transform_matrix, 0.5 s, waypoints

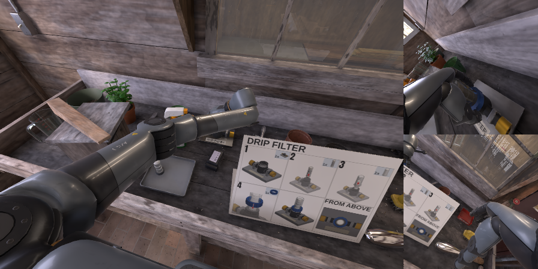R 361 -488 361, 0 0 -100, 100 0 0, 96, tips 17 -13 122, 29 106 123, 6 107 125, -18 107 121. L 701 100 90, 1 -1 -100, -35 -94 0, 59, tips 15 -9 123, 27 -84 125, 6 -85 125, -15 -79 121. Base. Head 16 47. Camera 127 21 630, 66 19 -73, 28 -96 0
right matrix: 0.000 1.000 0.000 0.361 1.000 0.000 0.001 -0.488 0.001 0.000 -1.000 0.361; gripper: 0.096; thumb: 0.017 -0.013 0.122; index: 0.029 0.106 0.123; middle: 0.006 0.107 0.125; ring: -0.018 0.107 0.121
left matrix: 0.937 -0.349 0.005 0.701 -0.349 -0.937 -0.006 0.100 0.007 0.004 -1.000 0.090; gripper: 0.059; thumb: 0.015 -0.009 0.123; index: 0.027 -0.084 0.125; middle: 0.006 -0.085 0.125; ring: -0.015 -0.079 0.121
base: 0.000 0.000 0.000
head: 0.279 0.820

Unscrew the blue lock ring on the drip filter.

right matrix: 0.000 1.000 0.000 0.361 1.000 0.000 0.000 -0.487 0.000 0.000 -1.000 0.362
left matrix: 0.188 -0.982 0.001 0.699 -0.982 -0.188 -0.010 0.101 0.010 0.001 -1.000 0.091; gripper: 0.072; thumb: 0.016 -0.002 0.123; index: 0.028 -0.091 0.125; middle: 0.006 -0.092 0.125; ring: -0.016 -0.091 0.121
base: 0.000 0.000 0.001
